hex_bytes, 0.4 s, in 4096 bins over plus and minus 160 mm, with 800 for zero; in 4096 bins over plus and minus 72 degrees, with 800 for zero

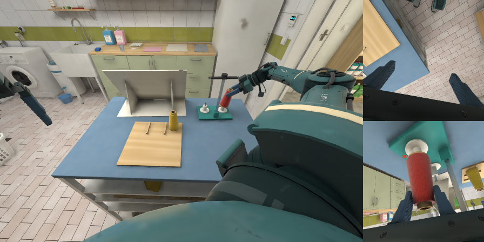R 265 370 649, -70 68 24, -32 1 -95, 40. L -348 192 179, 0 100 0, -72 0 -69, 110. Base. Head -44 42. Camera 510, 0 67 74, 100 0 0

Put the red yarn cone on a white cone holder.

7D87FE8407FE811802FCF800800800800800800000800800800800800
